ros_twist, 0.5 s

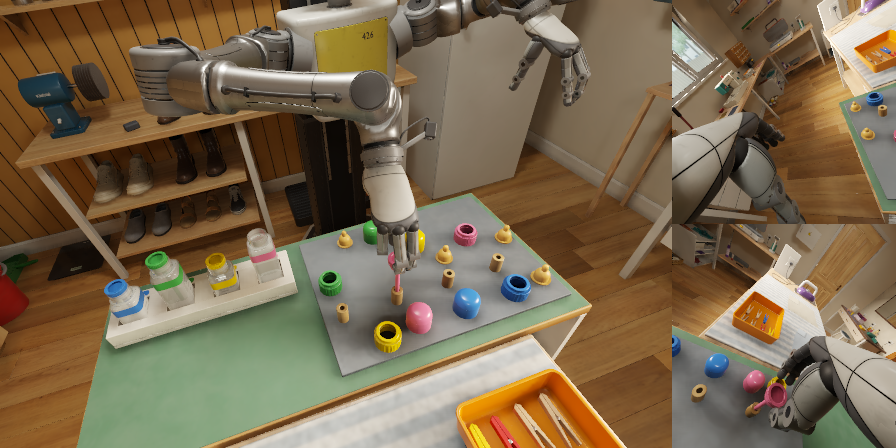R 692 -216 988, 0 0 -100, 94 -35 0, 42, tips 14 21 134, 25 80 135, 7 79 135, -11 43 71. L 530 243 1096, 0 0 -100, -96 -29 0, 104, tips 9 10 133, 25 -112 135, 7 -113 135, -11 -113 131. Base. Camera 1024 -445 1413, -70 26 -66, 42 90 -9

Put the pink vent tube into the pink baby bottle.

right_twist: {linear: {x: -0.001, y: 0.000, z: -0.024}, angular: {x: 0.00, y: 0.00, z: 0.00}}
right_gripper: {position: 0.016}
right_thumb: {thumb_x: 0.001, thumb_y: 0.014, thumb_z: -0.001}
right_index: {index_x: 0.000, index_y: -0.007, index_z: 0.001}
right_middle: {middle_x: 0.000, middle_y: -0.012, middle_z: -0.001}
right_ring: {ring_x: 0.000, ring_y: 0.000, ring_z: -0.002}
left_twist: {linear: {x: 0.000, y: 0.000, z: 0.000}, angular: {x: 0.00, y: 0.00, z: 0.00}}
left_gripper: {position: 0.104}
left_thumb: {thumb_x: 0.000, thumb_y: 0.000, thumb_z: 0.000}
left_index: {index_x: 0.000, index_y: 0.000, index_z: 0.000}
left_middle: {middle_x: 0.000, middle_y: 0.000, middle_z: 0.000}
left_ring: {ring_x: 0.000, ring_y: 0.000, ring_z: 0.000}
cmd_vel: {linear: {x: 0.000, y: 0.000}, angular: {z: 0.000}}
